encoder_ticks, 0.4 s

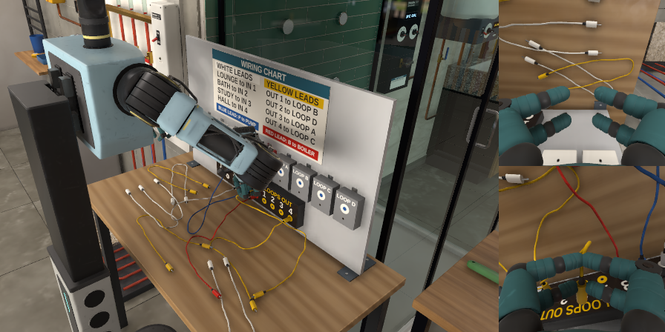R joints 46 33 -78 96 50 -81 -9, 419 -109 140, 3 -1 -100, 31 95 0, 0, tips 19 -4 108, 19 6 109, -19 11 107, -19 -12 108. L joints 30 81 -60 121 66 -68 -48, 353 338 203, 3 0 -100, 0 100 0, 24, tips 19 20 109, 19 -20 109, -19 -20 109, -19 20 109. Torso joints 923. Base. Camera -283 -987 884, 55 68 -49, 78 -63 1
2573,2420,1160,3140,2619,1128,1944,0,19,-4,108,19,6,109,-19,11,107,-19,-12,108,2390,2974,1367,3424,2797,1278,1502,24,19,20,109,19,-20,109,-19,-20,109,-19,20,109,923,0,0,2048

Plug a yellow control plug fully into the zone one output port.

2557,2320,1110,2928,2620,1255,1689,0,19,8,97,19,-12,90,-19,-6,92,-19,7,91,2390,2974,1367,3424,2797,1278,1502,24,19,21,109,19,-21,109,-19,-21,109,-19,21,109,923,0,0,2048
